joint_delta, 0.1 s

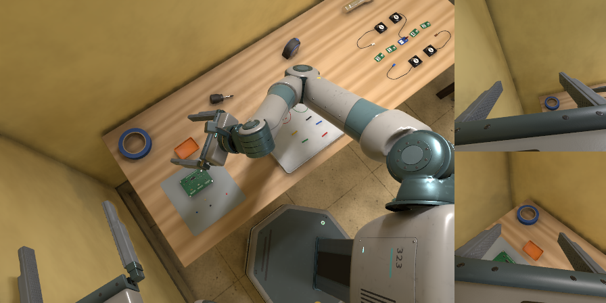R joints 34 45 -34 140 -158 104 59, 588 -294 220, 73 -11 -68, -15 -99 0, 128. L joints 56 -11 -1 115 37 -105 169, 689 -15 508, 61 -72 -32, -76 -64 -1, 128. Torso joints 759. Camera 449 -44 997, 2 -29 -96, -99 -16 3

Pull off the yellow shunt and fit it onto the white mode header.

R513431395486429549557500 L499499499501500500500500
